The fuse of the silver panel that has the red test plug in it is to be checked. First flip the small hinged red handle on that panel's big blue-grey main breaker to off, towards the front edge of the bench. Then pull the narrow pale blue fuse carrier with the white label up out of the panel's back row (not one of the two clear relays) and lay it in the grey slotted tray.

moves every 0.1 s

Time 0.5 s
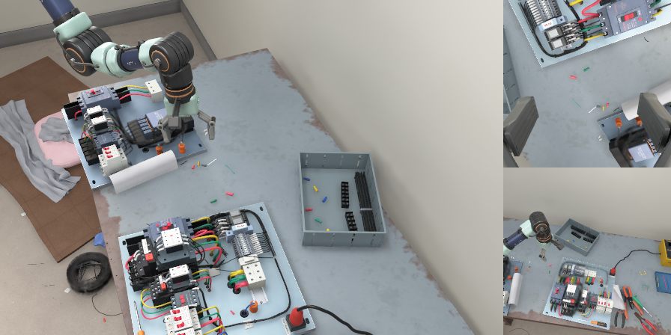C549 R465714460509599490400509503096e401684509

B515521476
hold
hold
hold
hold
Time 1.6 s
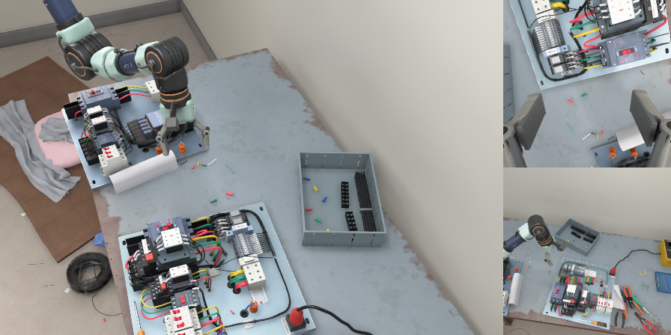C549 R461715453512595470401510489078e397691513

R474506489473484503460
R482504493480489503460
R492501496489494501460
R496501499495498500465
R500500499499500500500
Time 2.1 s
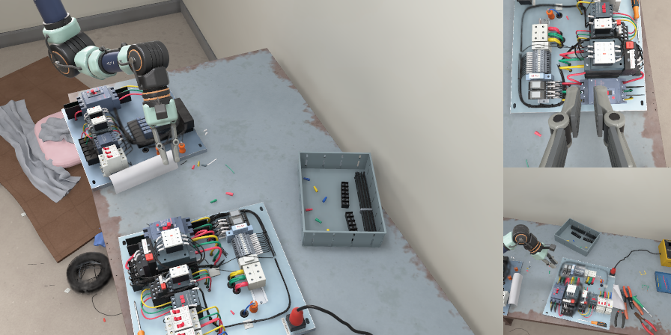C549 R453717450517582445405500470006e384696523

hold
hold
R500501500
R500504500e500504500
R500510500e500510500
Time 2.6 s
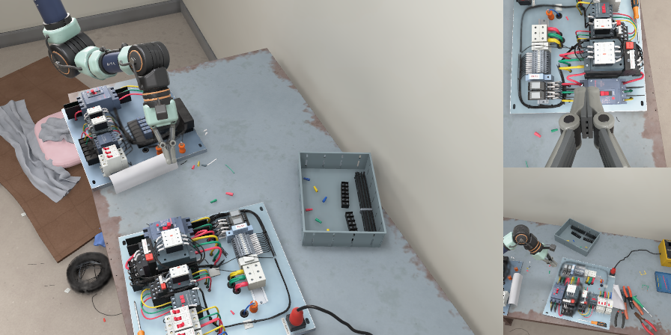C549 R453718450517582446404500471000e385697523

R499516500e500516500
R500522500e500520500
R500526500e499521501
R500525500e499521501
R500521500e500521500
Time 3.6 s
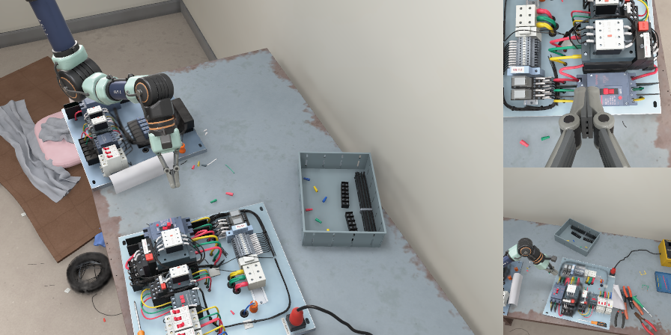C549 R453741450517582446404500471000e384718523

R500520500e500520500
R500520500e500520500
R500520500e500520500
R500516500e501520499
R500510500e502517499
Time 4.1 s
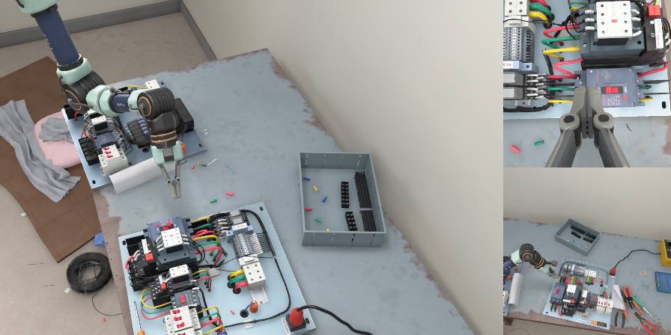C549 R453751450517582446404500471000e384729523

hold
hold
hold
hold
hold
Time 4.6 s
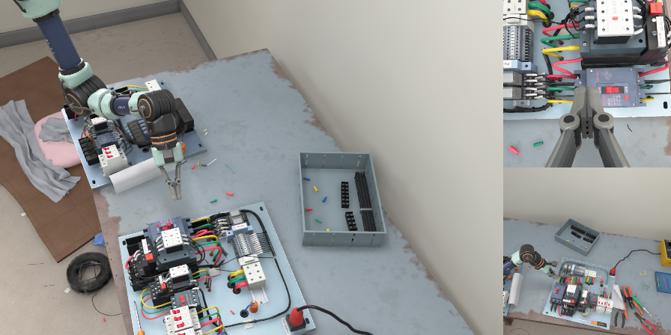C549 R453752450517582446404500471000e385731523

R500514497
R500527494500501500500
R499536493
R499539492
R499534493
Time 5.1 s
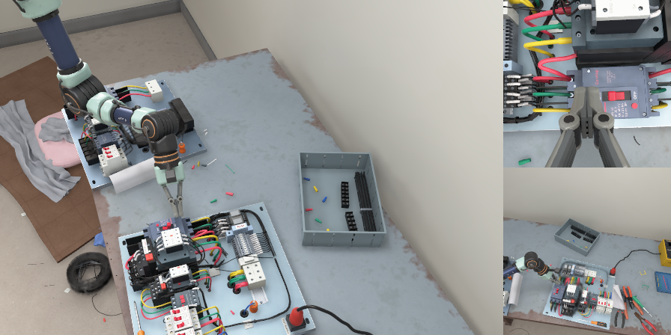C549 R452768446516582446404500472000e383732524

R498524494
R494515495
R490508496
R488503497
R488501496
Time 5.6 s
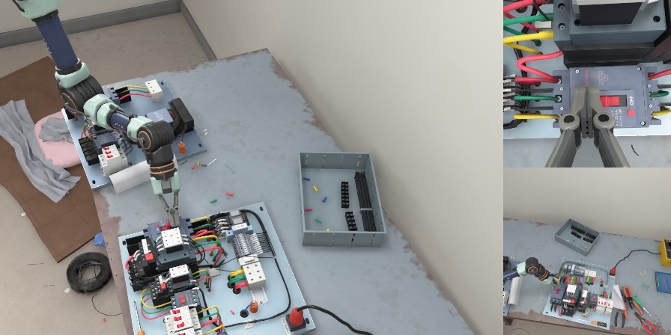C549 R450773444517582446404501471000e381732524

R485500495499501501500
R482500494499501502500
R482501495
R488502496
hold
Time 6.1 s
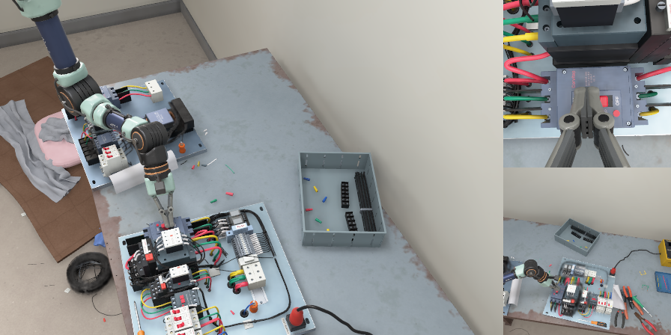C549 R446773443517582445404501471000e379733525

hold
R504491501
R516482504500500501514
R534478509499500501500
R548483512499500500532
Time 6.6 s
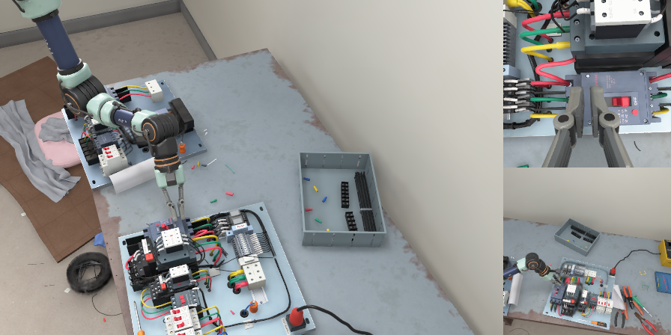C549 R456766445516582445404500472012e384732523

R553489514499500500500
R552494513499500500532
R554495514499500499500
R552496513499500499518
R542497511
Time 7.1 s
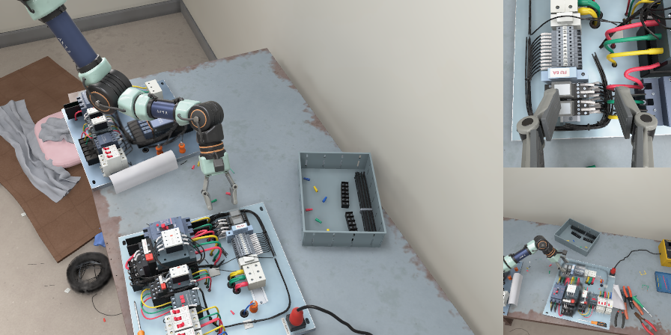C549 R484763452516580443404499472060e404724518

R530497508
R515499504
R505500501
hold
hold
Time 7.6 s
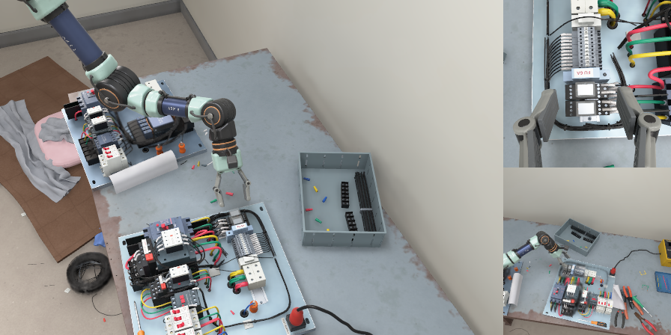C549 R490763454516580443404500472060e410721517

R502507494
R504516487499500500500
R505521482
R505524482500499499497
R504522485
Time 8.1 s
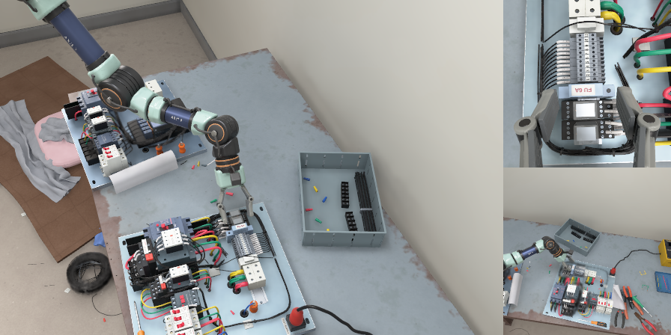C549 R492772446517580442404499471057e413718514

R503519490500499500496
R502516494500500500500
R501513495
R500508497
hold
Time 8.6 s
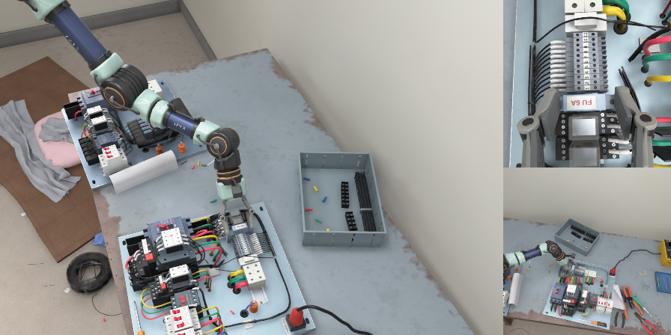C549 R493779443517580442404500471055e417714511

hold
R500500501500500500474
hold
hold
hold
hold
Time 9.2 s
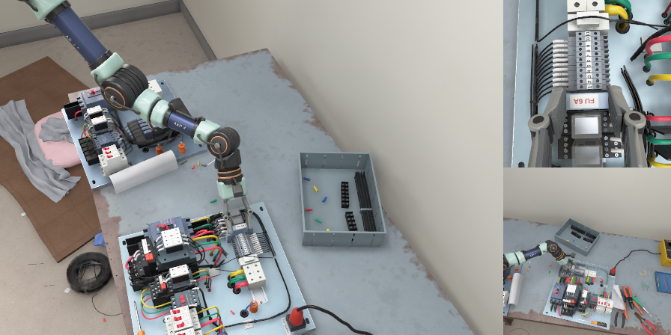C549 R493779444517580442404500471041e417715511

hold
hold
hold
R499494499
R499487499
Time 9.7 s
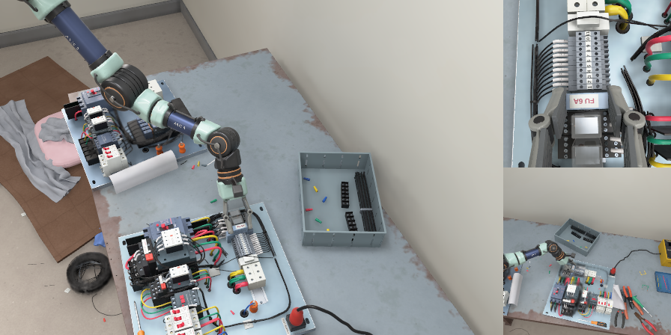C549 R493778444517580442404500471041e416715511

R498482499
R499481500
R499477503
R499473505
R499474505
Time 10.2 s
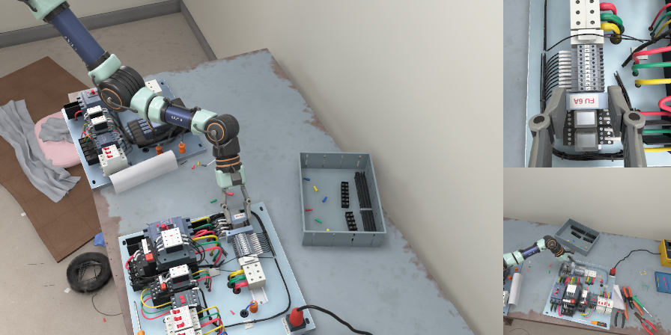C549 R492766445517580442404500471041e414717512

R499480504
R500489503
R500496501
hold
hold
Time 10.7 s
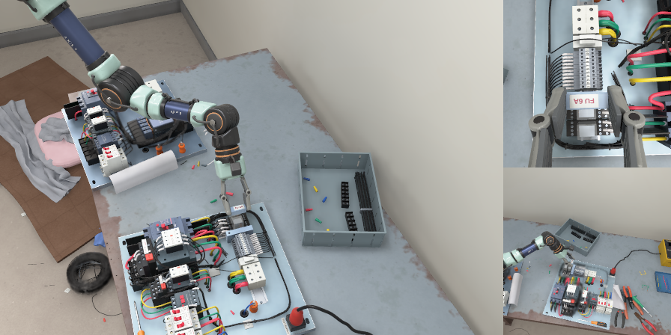C549 R492761446517580442404499471041e414717513

hold
B503506503
B507517507
B512530512
B517541517
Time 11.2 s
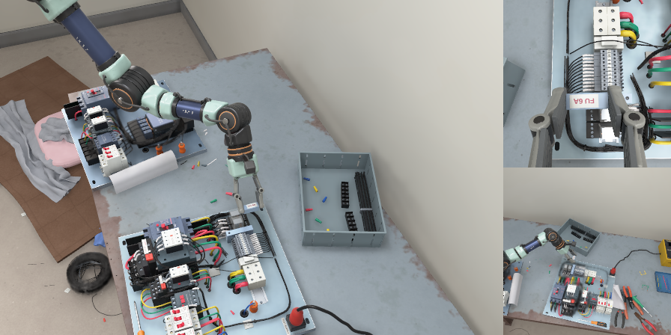C549 R504761448518580443405500469041e421717513

B521550521
B523557523
B524559524
B524558524
B523556524
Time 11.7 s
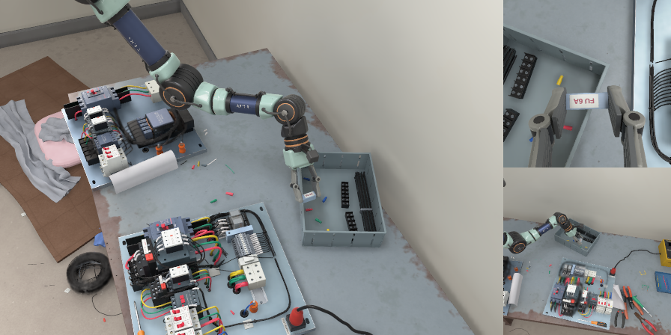C549 R543761457523580444408499461041e454717515

R501500500 B521551521
B517541517
B513530513
B508519508
hold
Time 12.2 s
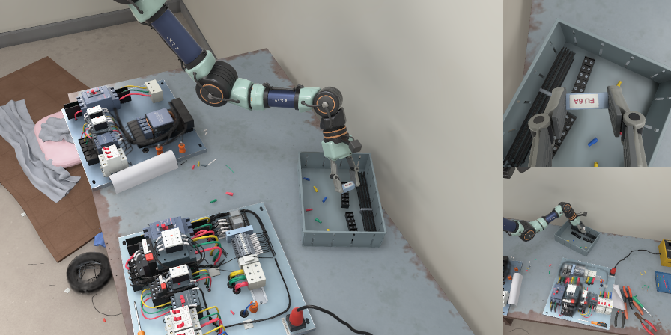C549 R567761465526580446410499456041e478717518

hold
hold
hold
hold
hold
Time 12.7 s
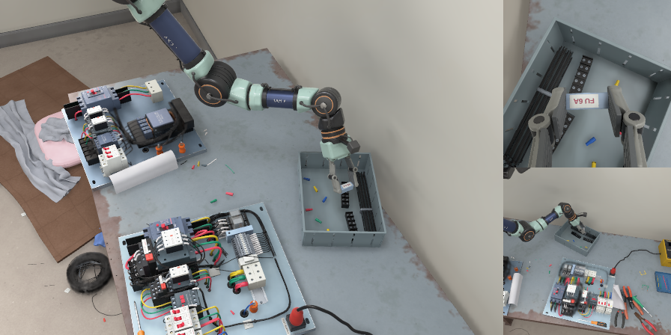C549 R566761464526580446410500456041e477717518

R494496509501504500500
R486493519501509500500
R480495529501513501500
R477498533501515501500
R481501528501513501500
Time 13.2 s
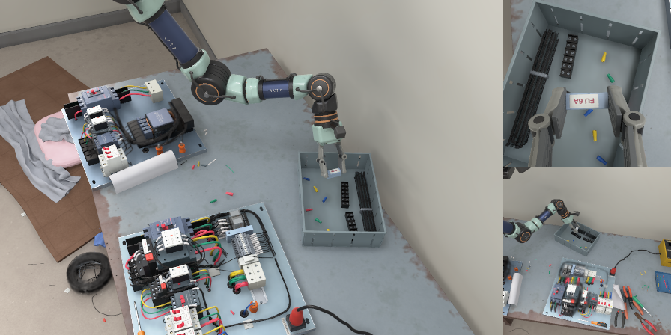C549 R557759477516581443403500474041e474721524

R486504520501510501500
R493503510
R497502504500502500500
hold
R500500500
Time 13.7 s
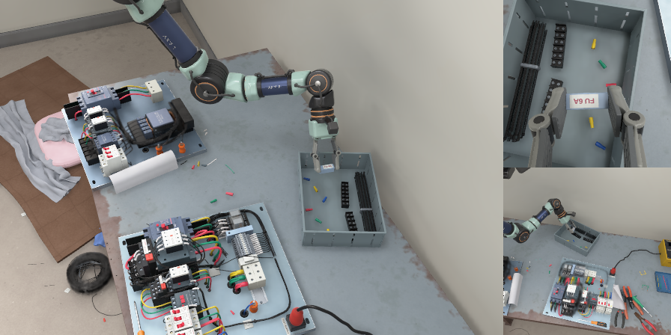C549 R554760481511581443402500481041e473722526

R500502499
R501512494
R502524488
R504535481
R504542478
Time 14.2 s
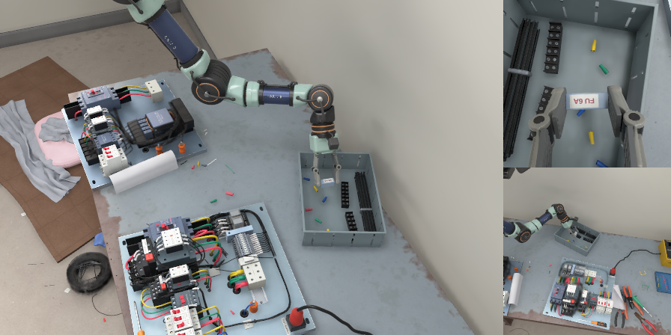C549 R556772475510581442402499481041e474720524

R504542479
R503538483
R503531489
R501524494501500500500
R500520498
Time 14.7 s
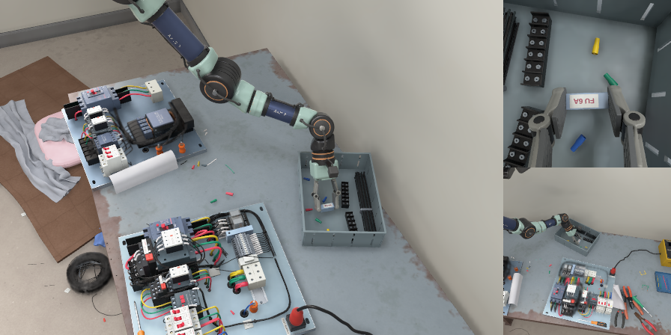C549 R557789468510581443402499481041e481715519

R501517499
R501511500
hold
hold
hold
R500500500500500500513
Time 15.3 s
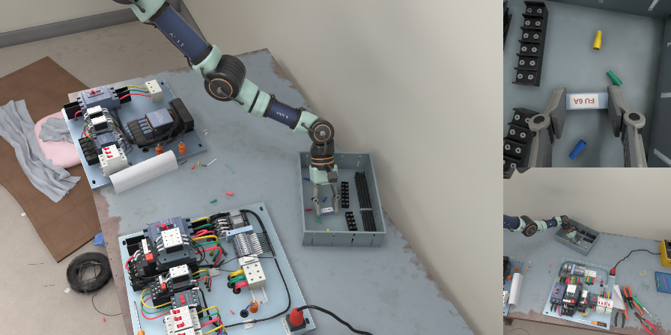C549 R557793468511581443402500481041e484712518

hold
hold
hold
R500493500
R500479501
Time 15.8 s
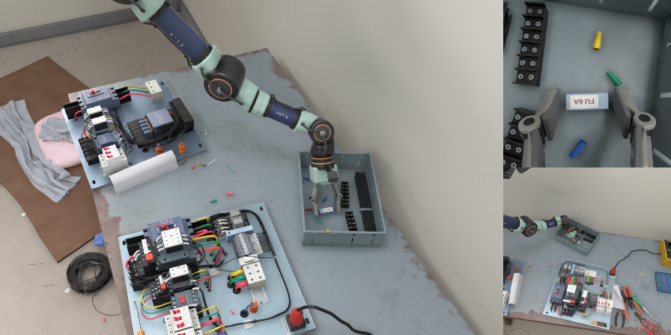C549 R557792468511581443402500481054e483713519

R499465503500500500505
R499455505
R498450509500500500529
R497450515
R496456517499500500532
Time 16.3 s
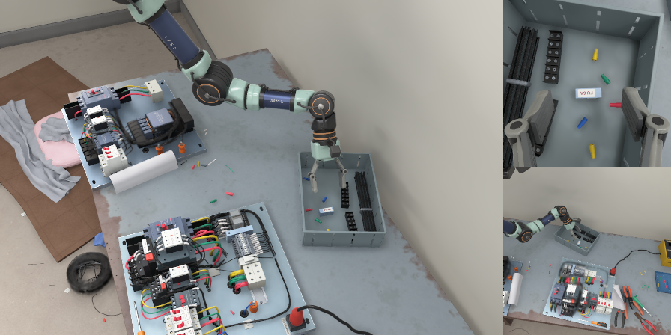C549 R556768472512582443402501481075e475720522

R497467514
R498480509
R499490504
hold
hold
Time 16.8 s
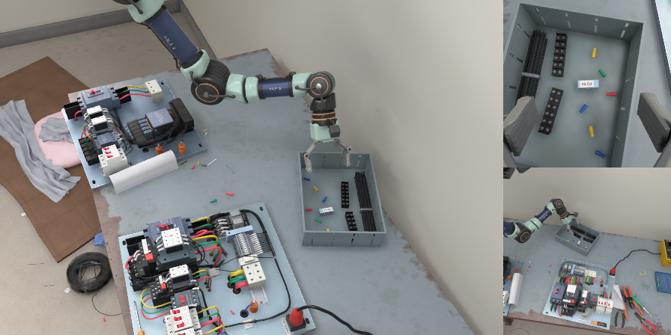C549 R555758476512581443402500481096e474721524

hold
hold
hold
hold
hold
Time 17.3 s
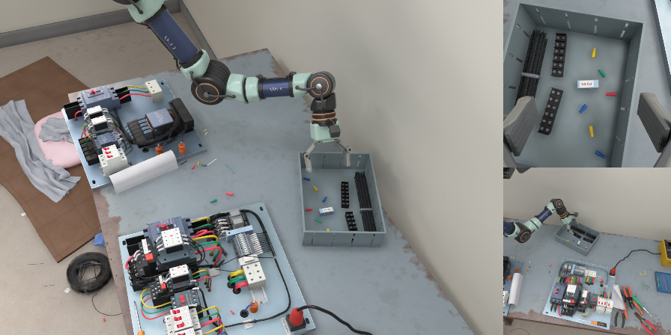C549 R555758476511581443402500481096e474721524

hold
hold
hold
hold
hold
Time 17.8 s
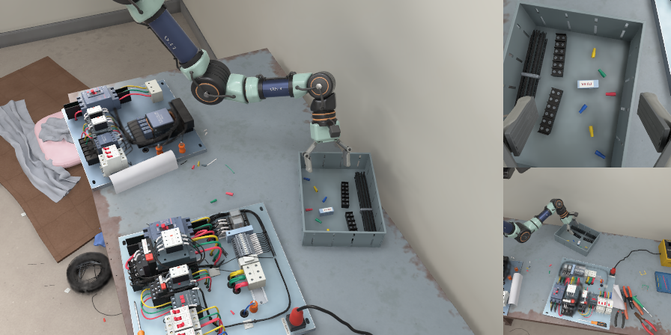C549 R555758476511581443402500481096e474721524

done
